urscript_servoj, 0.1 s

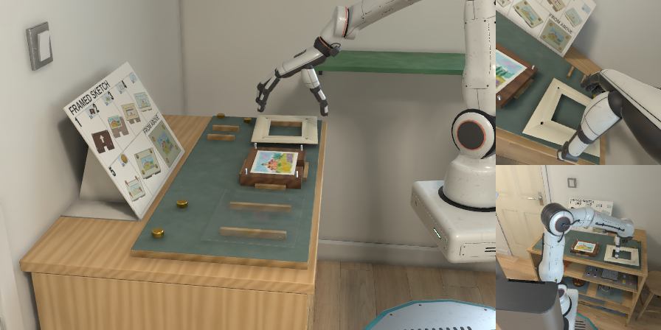R joints 53 4 113 28 42 -75, 468 -376 104, 2 -1 -100, 96 -27 2, 136, tips 21 -27 169, 30 159 171, 6 160 172, -18 160 166, -40 157 139. Torso joints 380. Base. Camera 709 1332 664, -6 -92 -39, -100 7 -1
servoj([0.9257, 0.0773, 1.9807, 0.4855, 0.7391, -1.3125])
rq_move(0)
set_thumb([0.021, -0.027, 0.169])
set_index([0.030, 0.159, 0.171])
set_middle([0.006, 0.160, 0.172])
set_ring([-0.018, 0.160, 0.166])
set_little([-0.040, 0.157, 0.139])
set_torso([0.380])
set_base([0.000, 0.000, 0.0000])

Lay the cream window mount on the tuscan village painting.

servoj([0.9821, 0.1622, 1.9272, 0.5526, 0.8487, -1.5885])
set_ring([-0.018, 0.161, 0.166])
set_base([0.000, 0.000, 0.0001])
